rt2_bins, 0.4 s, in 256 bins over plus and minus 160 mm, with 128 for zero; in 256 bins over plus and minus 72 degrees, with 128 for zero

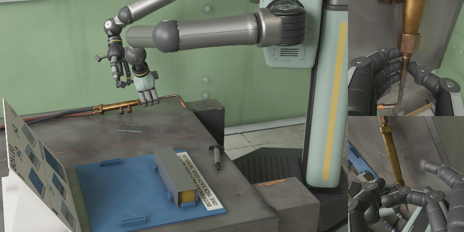R 671 -148 566, -21 64 -74, -16 -77 -62, 4, tips 0 -42 145, 23 36 147, 0 -21 107, -23 36 147. L 534 -61 526, -15 -42 -90, 22 -90 38, 5, tips 0 10 141, 23 -13 145, 0 -12 145, -23 -12 145. Base. Camera 238 1800 1330, 10 -90 -42, -99 -11 -1

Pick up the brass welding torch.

0 121 159 122 128 127 128 247 128 128 128 128 128 128 128 128 128 128 128 128 109 154 144 100 136 124 255 128 128 128 128 128 128 128 128 128 128 128 128 128 128 128
